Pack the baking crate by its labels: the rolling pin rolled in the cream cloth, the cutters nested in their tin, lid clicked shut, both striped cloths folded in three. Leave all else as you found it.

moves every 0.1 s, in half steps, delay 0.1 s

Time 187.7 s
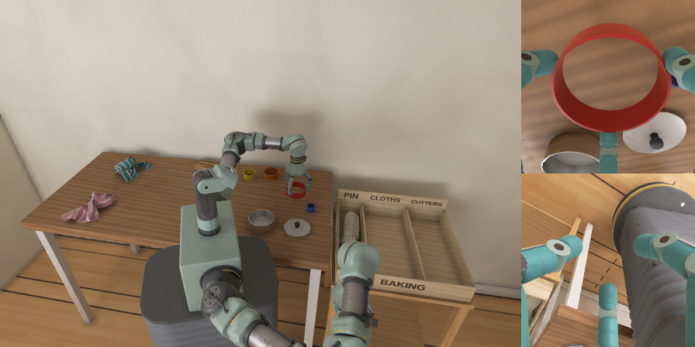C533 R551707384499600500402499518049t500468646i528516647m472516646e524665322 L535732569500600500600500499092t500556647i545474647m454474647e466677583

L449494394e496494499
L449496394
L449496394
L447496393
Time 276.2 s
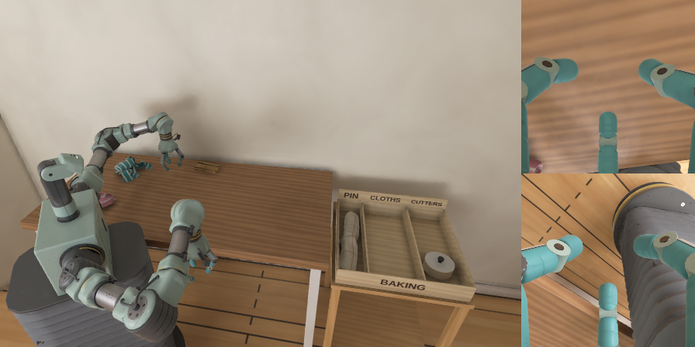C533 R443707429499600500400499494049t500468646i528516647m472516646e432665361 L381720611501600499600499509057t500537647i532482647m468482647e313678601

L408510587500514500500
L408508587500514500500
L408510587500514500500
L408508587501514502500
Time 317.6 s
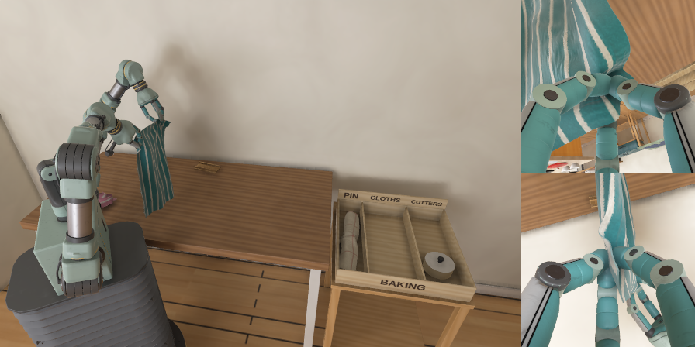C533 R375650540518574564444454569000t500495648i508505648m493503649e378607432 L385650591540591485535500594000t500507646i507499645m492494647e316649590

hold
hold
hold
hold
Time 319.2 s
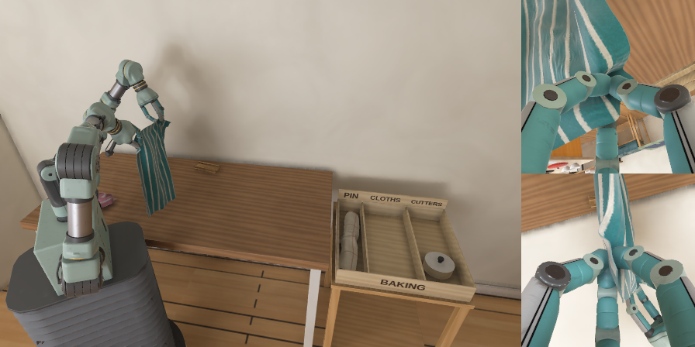C533 R375650540518574564443454569000t500495648i508505648m493503649e378607432 L385650591540591485535500594000t500507646i507499645m492494647e316649590

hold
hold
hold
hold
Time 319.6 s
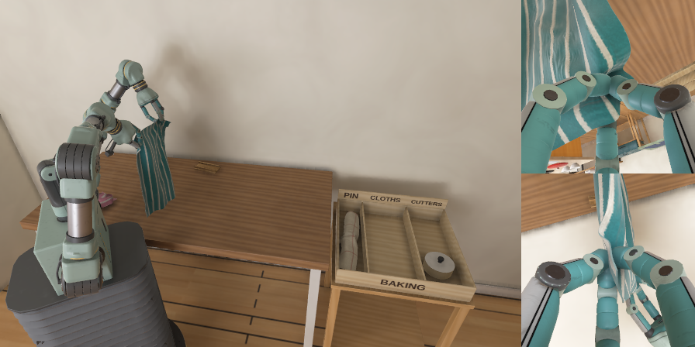C533 R375650540518574564443454569000t500495648i508505648m493503649e378607432 L385650591540591485535500594000t500507646i507499645m492494647e316649590

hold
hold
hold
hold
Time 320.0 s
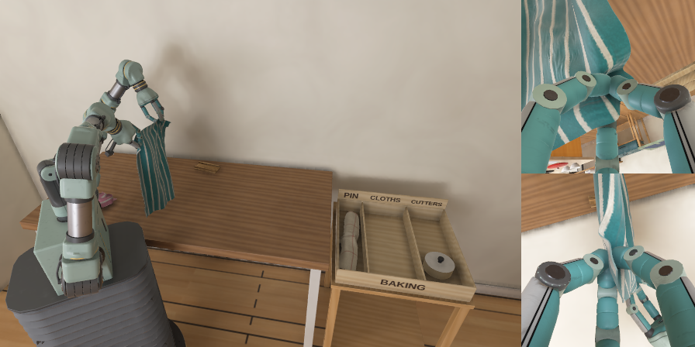C533 R375650540518574564443454569000t500495648i508505648m493503649e378607432 L385650591540591485535500594000t500507646i507499645m492494647e316649590

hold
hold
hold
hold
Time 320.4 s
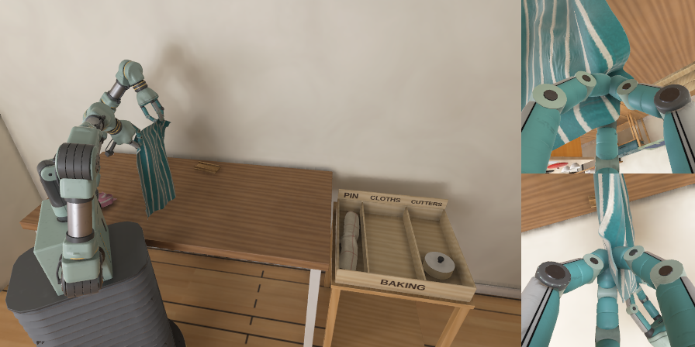C533 R375650540518574564443454569000t500495648i508505648m493503649e378607432 L385650591540591485535500594000t500507646i507499645m492494647e316649590

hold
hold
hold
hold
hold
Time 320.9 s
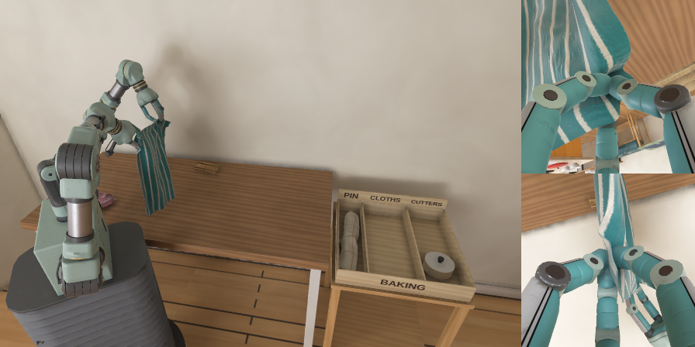C533 R375650540518574564443454569000t500495648i508505648m493503649e378607432 L385650591540591485535500594000t500507646i507499645m492494647e316649590

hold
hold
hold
Re524506512
Re549514518
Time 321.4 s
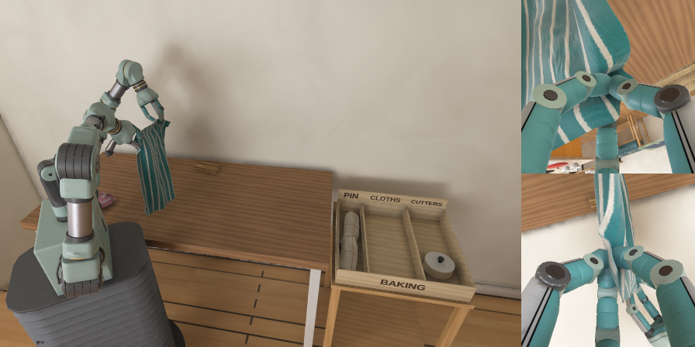C533 R375650540518574564443454569000t500495648i508505648m493503649e378607432 L385650591540591485535500594000t500507646i507499645m492494647e316649590

Re570524525
R501498496500500500500e575530530
Re574534536
Re573538540
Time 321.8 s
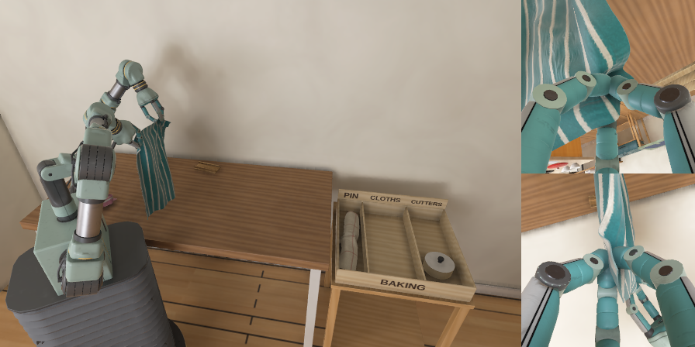C533 R375650540518574564443454569000t500495648i508505648m493503649e387610435 L385650591540591485535500594000t500507646i507499645m492494647e316649590

Re568542543
Re565546548
Re558548549
R499498498e554550552
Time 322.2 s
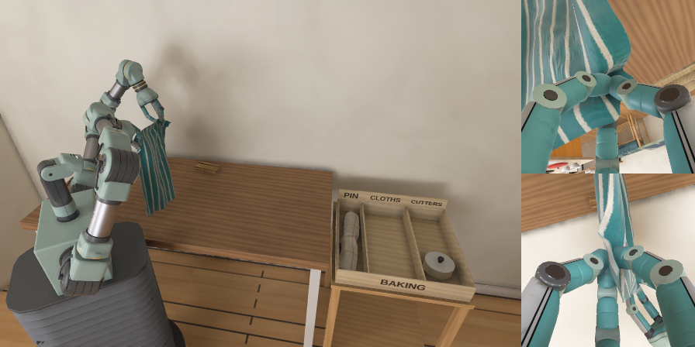C533 R375650540518575564443455569000t500495648i508505648m493503649e399616441 L385650591540591485535500594000t500507646i507499645m492494647e316649590

Re547552554
Re542554557
Re536556558
Rt500518489e530556556
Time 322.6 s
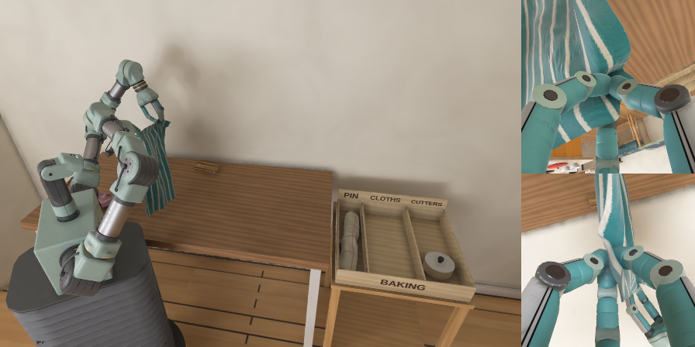C533 R375650540518574564443454569000t500495648i508505648m493503649e407624450 L385650591540591485535500594000t500507646i507499645m492494647e316649590

Re524556557
R499500496e519554552 L501498496
R507512496e522546536 L507510496
R516526493 L516526493
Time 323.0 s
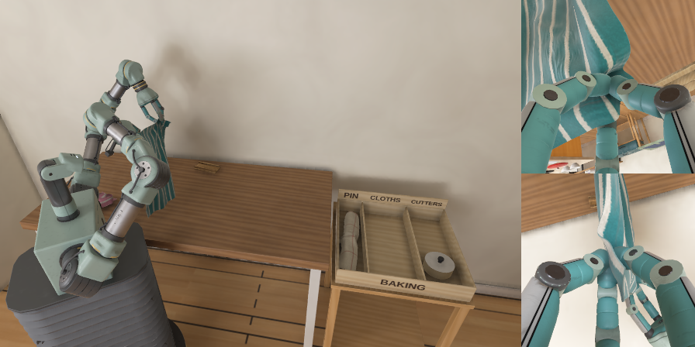C533 R375650540518574564443454569000t500495648i508505648m493503649e412634459 L385650591540591485535500594000t500507646i507499645m492494647e316649590

R527542490 L525542489
R536552488 L533554489
R540558487497500497500 L540558489
R544558488495500495500 L542558487
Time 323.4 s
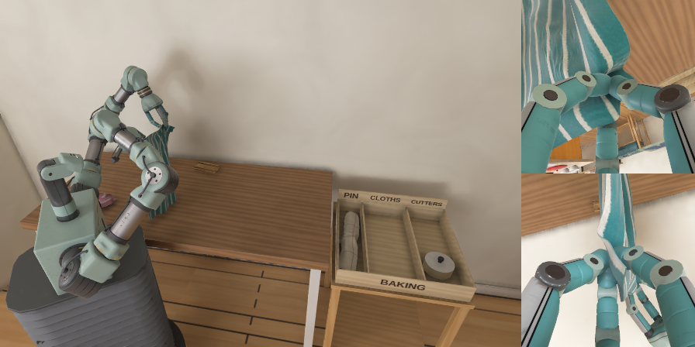C533 R380657539518574564443454569000t500495648i508505648m493503649e418640460 L389658590540591486535500594000t500507646i507499645m492494647e317653593

R544556488492500492500e536540496 L544554488500498498500
R546554488492500492500 L546552488
R546554488490500489500 L548552487
R548554489490502489500 L548552487500498498500
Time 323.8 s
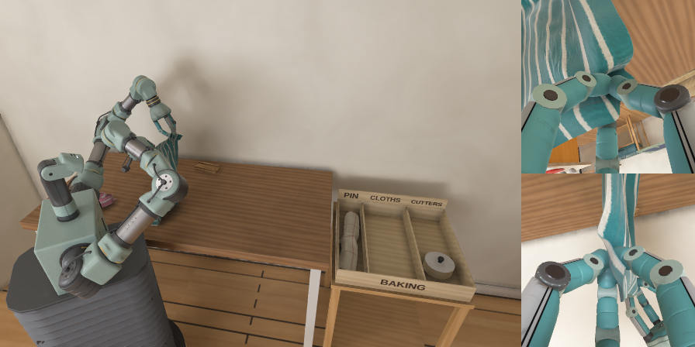C533 R388667537521576561442460570000t500495648i508505648m493503649e424646459 L397667589540590486534499594000t500507646i507499645m492494647e321660596

R548552487488502489500 L549552485501498496500
R548552487488502489500 L548552487501496496500
R546552486488502489500 L548552487
R548552489491502488500 L548552487500496498500
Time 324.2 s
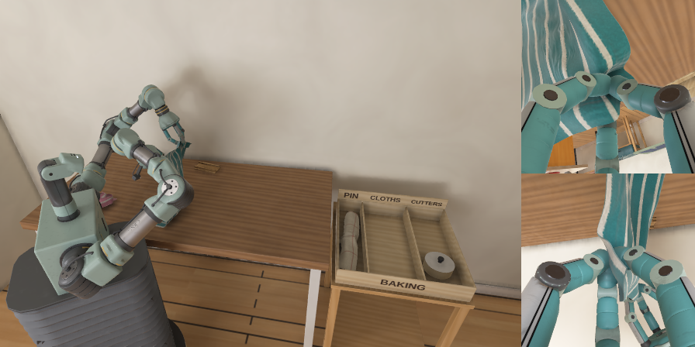C533 R397677536527578556440468573000t500495648i508505648m493503649e428650457 L406677587542590487532499595000t500507646i507499645m492494647e325665598

R548552489491500488500 L548552487
R548552489491500488500 L548552487500498498500
R548554487490502489500 L548552487500498498500
R548552487490502489500 L548554487501498496500
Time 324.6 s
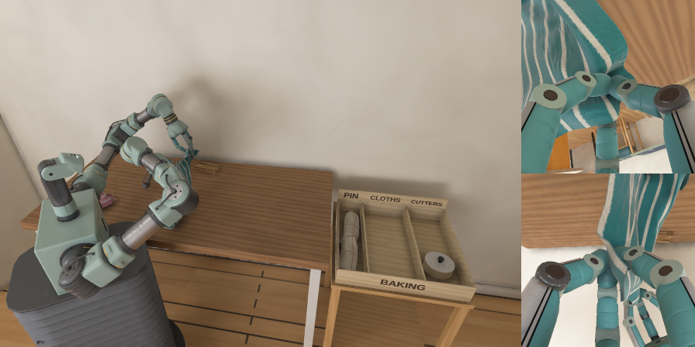C533 R404685535532579552438476575000t500495648i508505648m493503649e432654455 L414685586542590488531498595000t500507646i507499645m492494647e330670599

R548552489490502489500 L548552487501496496500
R548552489488500489500 L548552487
R546554488488500489500 L550552487
R548552487490502489500 L550552487500498498500
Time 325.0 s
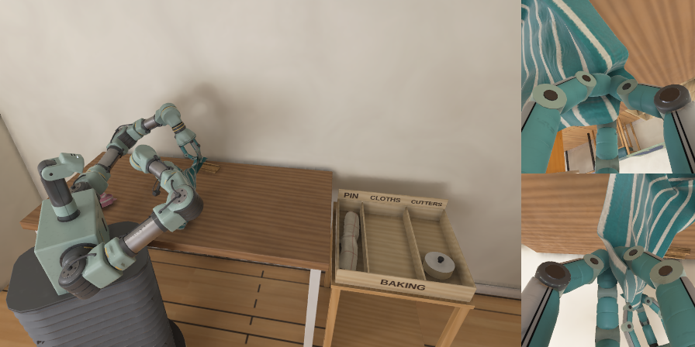C533 R413694533537580547438484577000t500495648i508505648m493503649e435658453 L422695584544589489529498596000t500507646i507499645m492494647e335675599

R548554487490502489500 L548552487500496498500
R548552487491502488500 L548552487
R548552489491500488500 L548552487502496499500
R548552489491502488500 L548552487
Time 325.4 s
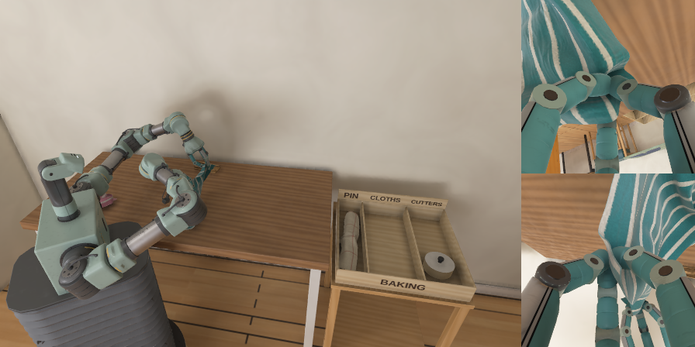C533 R423705531544580541437494578000t500495648i508505648m493503649e438662451 L432705582545589490528497596000t500507646i507499645m492494647e341679598

R548554489490502489500e510518494 L548552487501498496500
R548552489490502489500e510520494 L548552487501498496500
R548552489492500492500 L548552487
R548552489493500494500 L548552487500498498500
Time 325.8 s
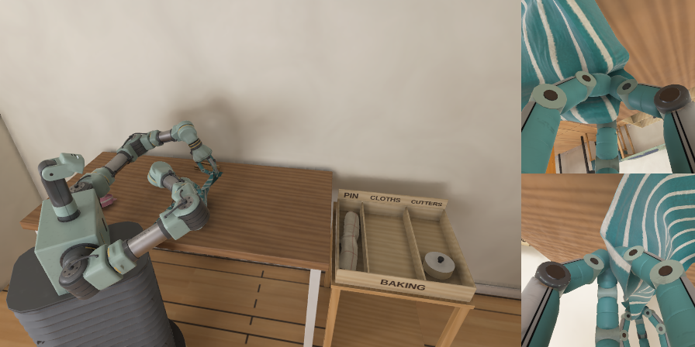C533 R430714530549579536438502578000t500495648i508505648m493503649e440665450 L440714581546588490527497596000t500507646i507499645m492494647e347684597

R548554487 L548554487
R546552486 L546552488
R536542488 L537540490
R525530491 L525528491
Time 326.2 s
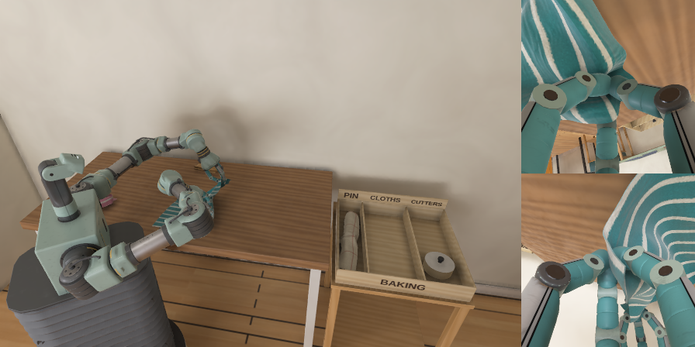C533 R440724528551579534438506578000t500495647i508505648m493503649e443671447 L449724579546588491526496597000t500507646i507499645m492494647e354689595

R512514494 L512512494
L503504497
hold
hold
